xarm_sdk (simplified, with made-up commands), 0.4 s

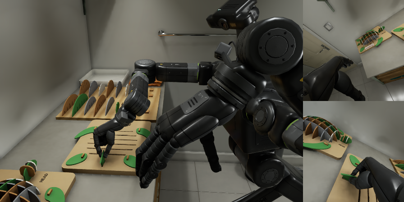R 556 34 854, 11 18 -98, 96 -27 6, 0, tips 15 40 125, 16 54 126, 6 45 65, -10 42 57, -22 41 52. L 378 472 1109, 0 0 -100, -100 0 0, 96, tips 15 12 123, 21 -106 124, 4 -106 125, -13 -107 122, -28 -104 102. Base. Camera 454 799 1362, -9 -92 -38, -100 10 -1
right.set_servo_cartesian([556.3, 34.4, 853.8, 176.4, -11.6, 74.9])
right.set_gripper_position(0)
right.move_thumb(15.1, 39.8, 124.6)
right.move_index(16.2, 54.2, 125.6)
right.move_middle(6.3, 44.7, 64.5)
right.move_ring(-10.3, 42.3, 57.4)
right.move_little(-21.6, 41.1, 52.3)
left.set_servo_cartesian([377.7, 472.3, 1108.8, 179.9, -0.1, -90.0])
left.set_gripper_position(850)
left.move_thumb(15.0, 12.0, 123.1)
left.move_index(21.1, -105.6, 124.2)
left.move_middle(4.0, -106.2, 125.3)
left.move_ring(-12.6, -106.9, 121.5)
left.move_little(-28.2, -104.4, 102.2)
base.move(0.0, 0.0, 0.0)

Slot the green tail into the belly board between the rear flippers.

right.set_servo_cartesian([556.8, 35.7, 846.7, 175.8, -3.6, 75.0])
right.move_thumb(16.2, 47.2, 122.0)
right.move_index(17.6, 46.3, 122.8)
right.move_middle(6.3, 44.6, 64.3)
right.move_ring(-10.5, 42.5, 57.2)
right.move_little(-21.2, 41.1, 52.3)
left.set_servo_cartesian([377.8, 471.9, 1108.9, 179.9, -0.1, -90.0])
base.move(0.0, -0.1, 0.0)
